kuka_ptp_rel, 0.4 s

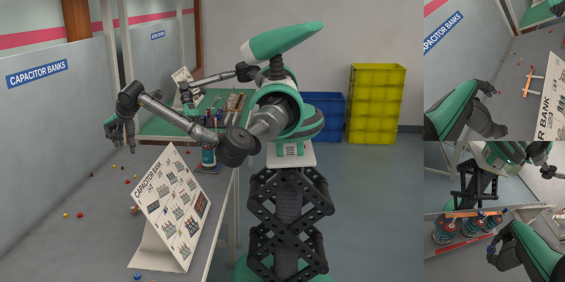R joints 105 63 -110 88 131 -85 -105, 436 -284 159, 2 0 -100, -55 83 -1, 8, tips 15 31 124, 15 62 125, 7 45 63, -10 42 56, -22 41 51. L joints 73 69 -36 80 97 -89 -31, 519 418 345, 0 -1 -100, -76 65 -1, 73, tips 15 -3 125, 24 -91 126, 6 -91 126, -10 -40 66, -21 -39 59. Torso joints 265. Base. Camera 58 1493 784, 15 -92 -36, -99 -15 -3

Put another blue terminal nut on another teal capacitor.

R: PTP_REL {A1 3.95, A2 17.16, A3 3.12, A4 16.30, A5 -3.30, A6 -5.99, A7 4.35}
R: GRIP(0.0)
L: GRIP(72.8)
